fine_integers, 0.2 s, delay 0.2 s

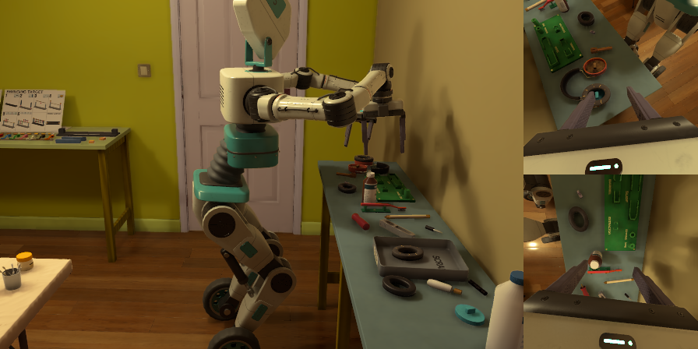R 456 -296 189, 10 -5 -99, 94 -32 11, 107. L 533 191 86, -32 -47 -82, -83 56 0, 76. Base. Camera -210 -1842 608, 15 94 -30, 99 -16 1
45562,-29647,18868,24740,17760,751,10747,53313,19063,8604,12066,-22777,3818,7640,0,0,0

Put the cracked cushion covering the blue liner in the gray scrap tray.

47733,-19338,17519,25783,17235,2217,10747,53301,19061,8496,12064,-22768,3815,7640,-10,0,1
